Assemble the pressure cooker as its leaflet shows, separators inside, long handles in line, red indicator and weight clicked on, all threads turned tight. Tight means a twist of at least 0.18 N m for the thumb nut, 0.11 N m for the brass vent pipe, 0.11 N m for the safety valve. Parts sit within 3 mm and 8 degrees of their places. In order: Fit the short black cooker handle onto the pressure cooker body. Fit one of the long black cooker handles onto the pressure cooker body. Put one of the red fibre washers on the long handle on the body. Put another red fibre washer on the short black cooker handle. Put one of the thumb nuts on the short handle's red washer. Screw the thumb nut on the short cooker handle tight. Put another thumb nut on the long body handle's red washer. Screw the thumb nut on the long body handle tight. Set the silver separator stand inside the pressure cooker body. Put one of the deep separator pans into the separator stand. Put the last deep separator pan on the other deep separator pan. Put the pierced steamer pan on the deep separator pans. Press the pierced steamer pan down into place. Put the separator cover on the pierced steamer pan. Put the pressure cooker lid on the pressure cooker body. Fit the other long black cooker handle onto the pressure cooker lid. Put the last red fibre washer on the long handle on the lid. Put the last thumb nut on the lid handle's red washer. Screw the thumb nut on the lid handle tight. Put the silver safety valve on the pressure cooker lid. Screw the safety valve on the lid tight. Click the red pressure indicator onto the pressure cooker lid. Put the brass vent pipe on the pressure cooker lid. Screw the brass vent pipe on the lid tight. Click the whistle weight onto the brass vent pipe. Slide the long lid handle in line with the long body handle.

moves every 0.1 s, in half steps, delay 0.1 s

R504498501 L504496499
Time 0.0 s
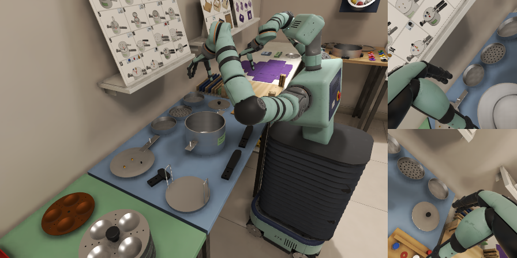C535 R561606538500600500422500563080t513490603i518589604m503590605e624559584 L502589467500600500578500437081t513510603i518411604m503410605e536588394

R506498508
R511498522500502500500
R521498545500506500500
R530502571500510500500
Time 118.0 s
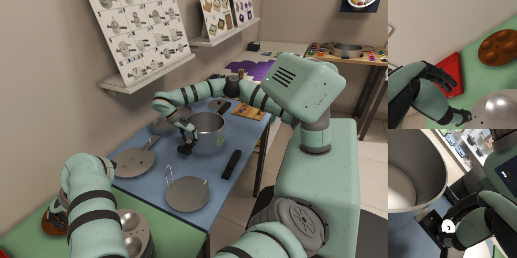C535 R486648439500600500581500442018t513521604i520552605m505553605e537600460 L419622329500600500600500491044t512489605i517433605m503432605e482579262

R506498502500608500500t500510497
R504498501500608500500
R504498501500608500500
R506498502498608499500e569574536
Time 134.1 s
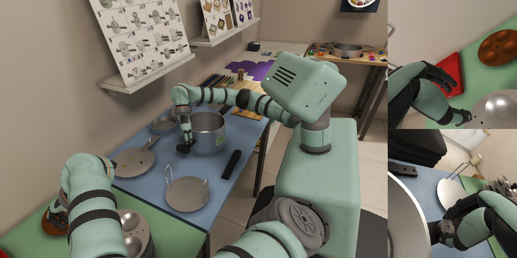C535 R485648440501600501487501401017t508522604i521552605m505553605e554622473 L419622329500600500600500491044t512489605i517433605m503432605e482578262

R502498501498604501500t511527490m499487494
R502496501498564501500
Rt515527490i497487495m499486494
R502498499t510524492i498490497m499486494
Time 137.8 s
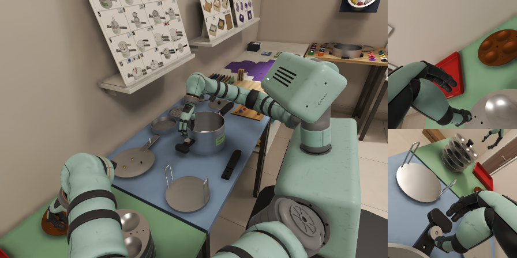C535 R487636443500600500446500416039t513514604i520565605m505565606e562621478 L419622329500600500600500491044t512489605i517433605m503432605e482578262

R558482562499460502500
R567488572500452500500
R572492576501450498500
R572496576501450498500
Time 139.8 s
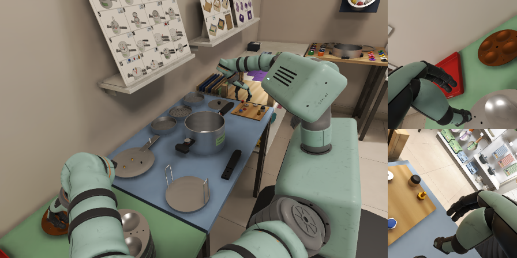C535 R562646526499600499596500473040t513513604i520566605m505566606e590586481 L420622330500600500600500491044t512489605i517433605m503432605e482578262

R570522575502448499500
R570524575504450499500
R569526573504450499500
R565526566502452501500
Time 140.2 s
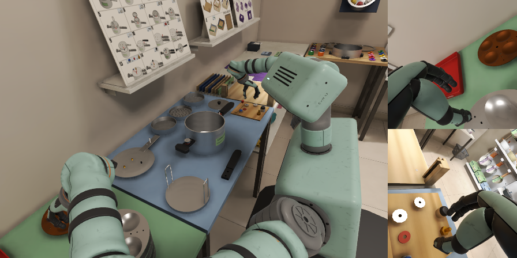C535 R577652543500600499599500511040t513513604i520566605m505566606e597590482 L420622330500600500600500491044t512489605i517433605m503432605e482578262

R557528557502458501500
R540522542504468499500
R524514525504480501500
R512506510502490501500
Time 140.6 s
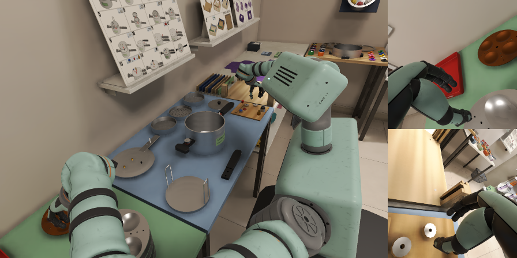C535 R586657553500600499594501534040t513513604i520566605m505566606e601593482 L420622330500600500600500491044t512489605i517433605m503432605e482578262

hold
hold
R501496498502500501500
hold
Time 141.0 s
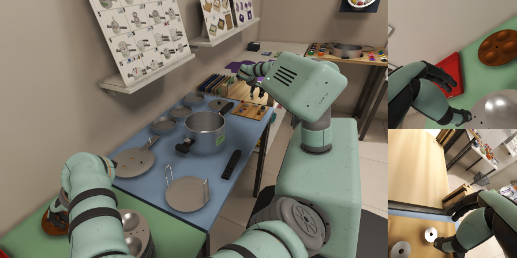C535 R586658553500600499593500536040t513513604i520566605m505566606e602593482 L420622330500600500600500491044t512489605i517433605m503432605e482578262

R501506498
R501524496
R501538496
R501540496502500501500
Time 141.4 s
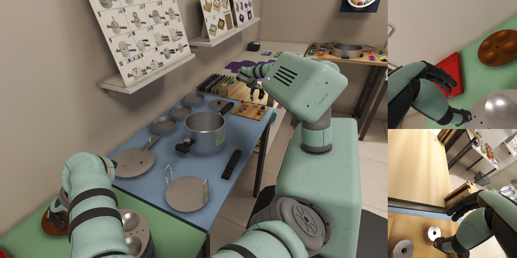C535 R586663553500600500593500536040t513513604i520566605m505566606e601595483 L420622330500600500600500491044t512489605i517433605m503432605e482578262

R503534497
R503520497
R503512497
R501510498
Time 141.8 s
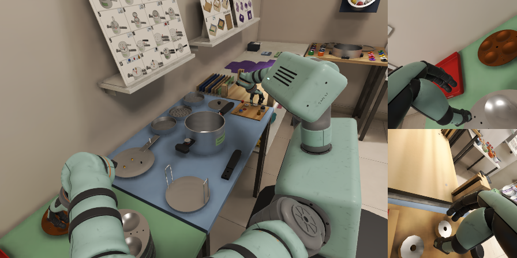C535 R587669553500600500593500536040t513513604i520566605m505566606e600597483 L420622330500600500600500491044t512489605i517433605m503432605e482578262

R501508498
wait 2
Rt500503500i500498500m500497500
Rt500505500i500495500m500495500
Rt500505500m500495500
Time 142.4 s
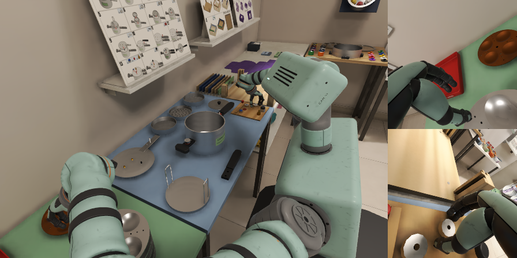C535 R587671553500600500593500536036t513515604i520564605m505563605e600598484 L420622330500600500600500491044t512489605i517433605m503432605e482578262

Rt500505500i500496500m500495500
Rt500504500i500496500m500495500
Rt500504500i500496500m500495500
Rt500504500i500496500m500495500
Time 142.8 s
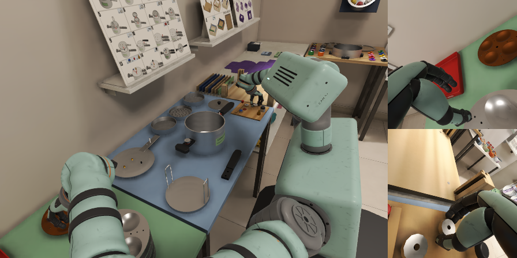C535 R586671553500600500593500536027t513519605i520559605m505558605e600598484 L420622330500600500600500491044t512489605i517433605m503432605e482578262

Rt500504500i500496500m500495500
Rt499500500i500496500m500497500
Ri500496500m500500499
Ri500496500m500500499
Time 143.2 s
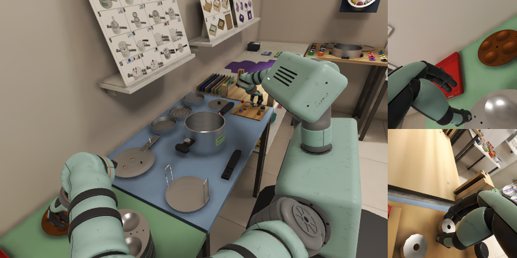C535 R587671553500600500593500536022t513520605i520554605m505555606e600598484 L420622330500600500600500491044t512489605i517433605m503432605e482578262

Ri500495500
Rt501505499i500500499m500498499
Rt501509498i500499499m500496499
R501494496t501508498
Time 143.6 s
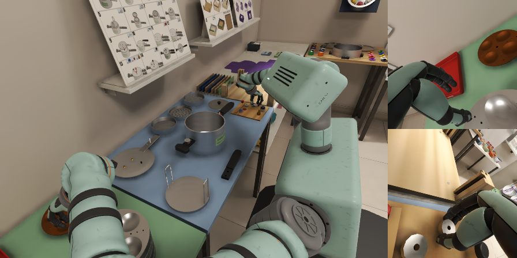C535 R587671553500600500593500536021t513521604i520553605m505555605e600598484 L420622330500600500600500491044t512489605i517433605m503432605e482578262

R501488496i499498500
R501480498t501507499i499497500m500495499
R501470498t501508498i499496499
R501462496
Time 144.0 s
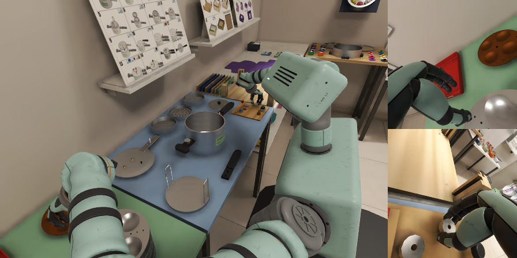C535 R586666553500600500593500536019t513522604i520553605m505555606e601596483 L420622330500600500600500491044t512489605i517433605m503432605e482578262

R501458496m500495498
R502460499
R501476498
hold
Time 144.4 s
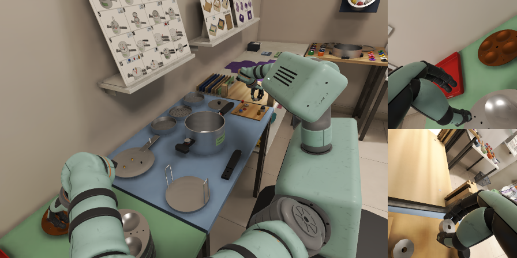C535 R586660552500600500593500536019t513522604i520553605m506554605e602594482 L420622330500600500600500491044t512489605i517433605m503432605e482578262

R501496498
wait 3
R501494496
hold
hold
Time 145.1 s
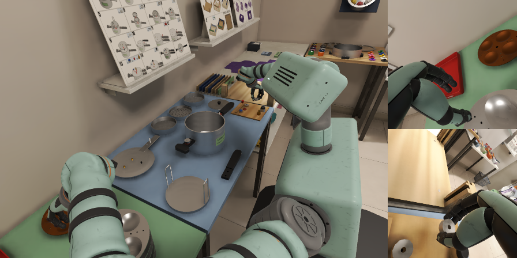C535 R586660552500600500593500536019t513522604i520553605m506554605e602593482 L420622330500600500600500491044t512489605i517433605m503432605e482578262

hold
R485496496500490500500
R464494494500478500500
R440492492500462500500
R416490487500446500500
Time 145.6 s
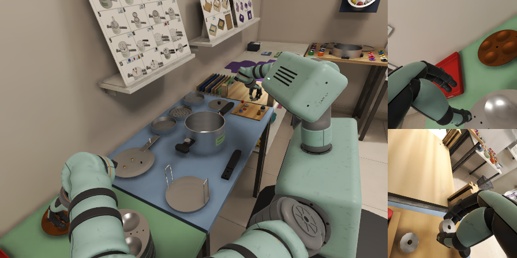C535 R581660552500600500588500547019t513522604i520553605m506554605e602593482 L420622330500600500600500491044t512489605i517433605m503432605e482578262

R403486482502438501500
R401482477499436502500t500510498i500496499m499494497
R400476472499434502500t500511498i500495499m499493497
R403472467499434502500t500512497
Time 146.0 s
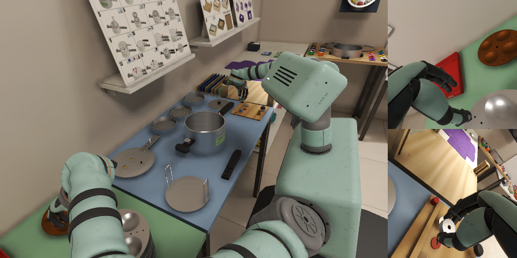C535 R559657548500600500557500582019t513522604i520553605m505554605e601590482 L420622330500600500600500491044t512489605i517433605m503432605e482578262

R408466458499434502500
R412464451500434500500
R420460443499434502500
R429460433499434502500
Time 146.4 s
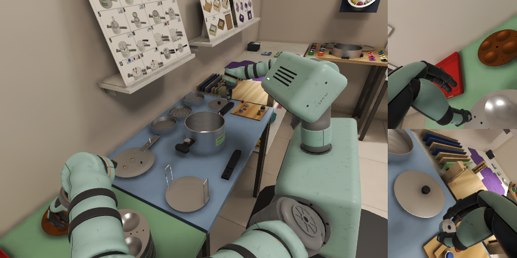C535 R538651538501600500510500599018t513522604i520552605m505554605e602588481 L420622330500600500600500491044t512489605i517433605m503432605e482578262

R438458423499432502500
R451460414499432502500
R466464406498434501500
R478470400498436499500
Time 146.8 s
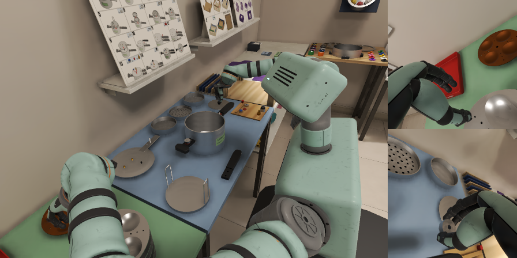C535 R526642521500600501460499592018t513522604i520552605m505554605e608586479 L420622330500600500600500491044t512489605i517433605m503432605e482578262

R489478404498438499500
R499484413498444501500
R505490435498460501500
R507496458498474499500
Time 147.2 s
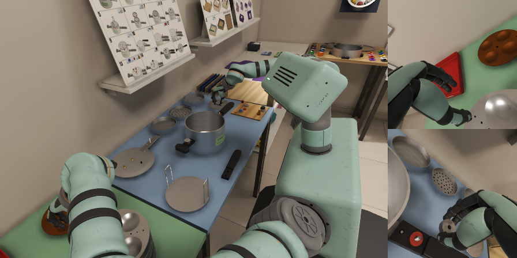C535 R523638501500600501425499566018t513522604i520552605m505554605e616586477 L420622330500600500600500491044t512489605i517433605m503432605e482578262

R505498481
Rt500509498m500494498
Rt500507499i499497499m500495498
R502496499498500499500
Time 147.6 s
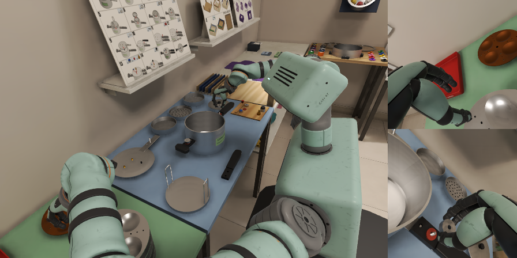C535 R524639498500600501420500560019t513522604i520552605m505554605e617586477 L419622330500600500600500491044t512489605i517433605m503432605e482578262

Rt500508498
hold
R501500498
R500510500
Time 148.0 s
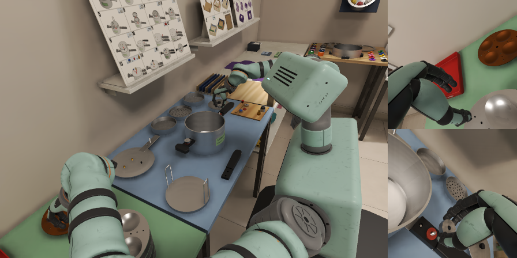C535 R524638498500600500420500560019t513521604i520552605m505554605e617586477 L420622330500600500600500491044t512489605i517433605m503432605e482578262

R502518501
R502522501
R500524500
R500516500
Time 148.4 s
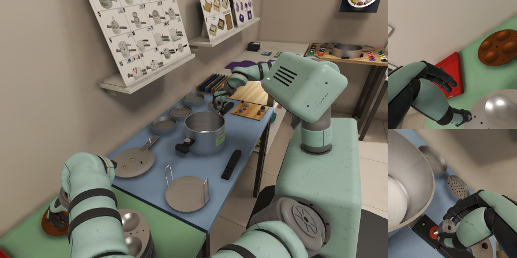C535 R524644498500600500420500560019t513521604i520552605m505554605e616587477 L420622330500600500600500491044t512489605i517433605m503432605e482578262

R500506500
hold
R501498496
hold
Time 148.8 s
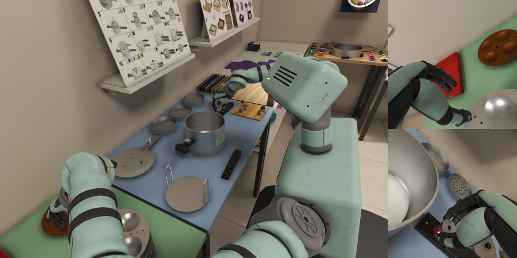C535 R524645498500600500420500560019t513521604i520552605m505554605e616587478 L420622330500600500600500491044t512489605i517433605m503432605e482578262

R503498497
R504498499
hold
R502498501
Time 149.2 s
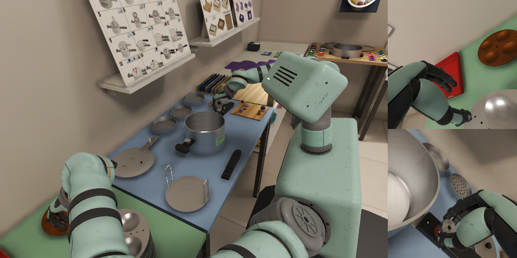C535 R524646498500600500420500560019t513521604i520552605m505554605e616587477 L420622330500600500600500491044t512489605i517433605m503432605e482578262

R502500501
hold
R500498500
R501498498
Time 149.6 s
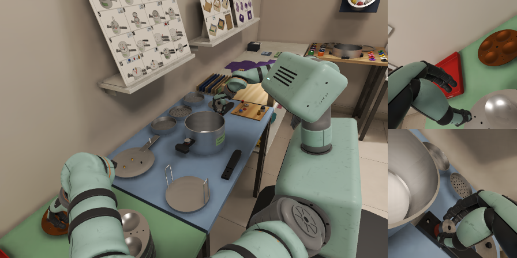C535 R524646498500600500420500560019t513521604i520552605m505554605e616587478 L420622330500600500600500491044t512489605i517433605m503432605e482578262

hold
R501500498
R501502498
R502502499
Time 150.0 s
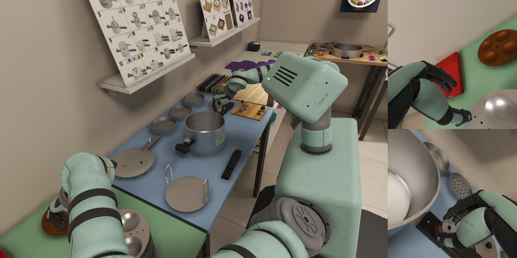C535 R524647498500600500420500560019t512521604i520552605m505554605e615587478 L420622330500600500600500491044t512489605i517433605m503432605e482578262

hold
hold
hold
hold
R501498498502508501500
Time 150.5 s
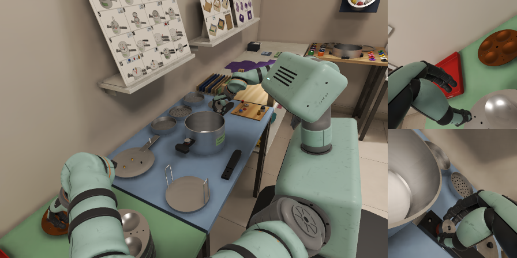C535 R524647498500600500420500560019t512521604i520552605m505554605e615588478 L420622330500600500600500491044t512489605i517433605m503432605e482578262

R500500500500546500500
R500500500500586500500
R499500502500604500500t501510498i499497499
R499498502500608500500t501511498i499496499m500494498
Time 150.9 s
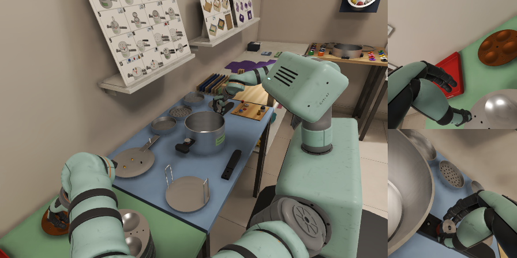C535 R524648498500600499453500588019t512521604i520552605m505554605e606587480 L420622330500600500600500491044t512489605i517433605m503432605e482578262

R501498502502608499500t502513497e402488508
R502498501502608499500
R502498501501610498500
R502498501501608498500
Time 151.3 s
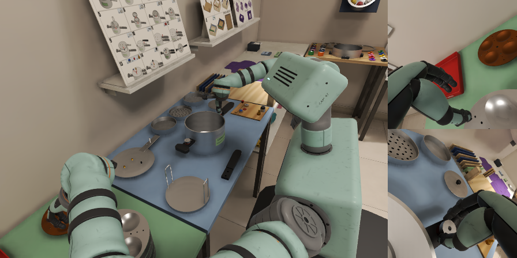C535 R524648499499600500533501594018t511521604i520551605m505554605e587585481 L419622330500600500600500491044t512489605i517433605m503432605e482578262

R502498501501608498500
R502498499501608498500
R502498499501608498500e433508486
R502498499500608500500t504511497i499496498m500492497
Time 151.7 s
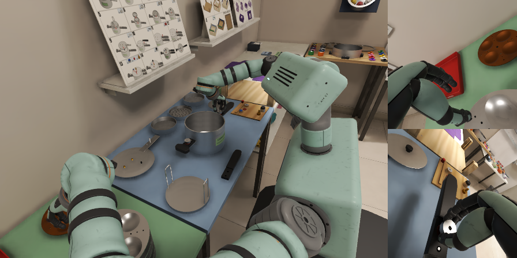C535 R524648499500600500592500540018t511522604i520552605m505555605e572586479 L419622330500600500600500491044t512489605i517433605m503432605e482578262

R502498499500608500500e457518492
R504498499498608499500
R503498497500606500500e487526503
R503498497500606500500
